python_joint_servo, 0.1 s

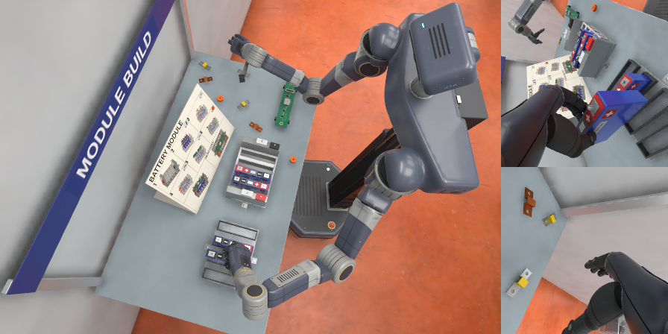R joints 17 29 -8 88 -39 -86 -3, 506 -442 155, -30 -57 -77, 88 -47 0, 96, tips 15 -13 123, 21 106 124, 4 106 125, -13 107 122, -28 104 102. L joints 60 61 -38 61 80 -104 -125, 528 434 211, 53 -2 -85, 20 97 11, 21, tips 16 -29 124, 24 -66 125, 7 -65 125, -10 -42 56, -22 -42 51. Torso joints 671. Base. Camera 510 481 1244, -4 -33 -94, -100 -3 5
right.servo_j([0.296, 0.511, -0.143, 1.539, -0.683, -1.504, -0.055])
right.gripper.move(0.096)
right.move_thumb(0.015, -0.013, 0.123)
right.move_index(0.021, 0.106, 0.124)
right.move_middle(0.004, 0.106, 0.125)
right.move_ring(-0.013, 0.107, 0.122)
right.move_little(-0.028, 0.104, 0.102)
left.servo_j([1.052, 1.071, -0.668, 1.059, 1.389, -1.819, -2.179])
left.gripper.move(0.021)
left.move_thumb(0.016, -0.029, 0.124)
left.move_index(0.024, -0.066, 0.125)
left.move_middle(0.007, -0.065, 0.125)
left.move_ring(-0.010, -0.042, 0.056)
left.move_little(-0.022, -0.042, 0.051)
torso.move(0.671)
base.move(0.000, 0.000, 0.000)

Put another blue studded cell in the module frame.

right.servo_j([0.297, 0.510, -0.143, 1.541, -0.683, -1.504, -0.055])
left.servo_j([1.064, 1.033, -0.698, 1.292, 1.438, -1.826, -1.970])
left.gripper.move(0.006)
left.move_thumb(0.018, -0.060, 0.111)
left.move_index(0.022, -0.050, 0.119)
left.move_middle(0.006, -0.049, 0.118)
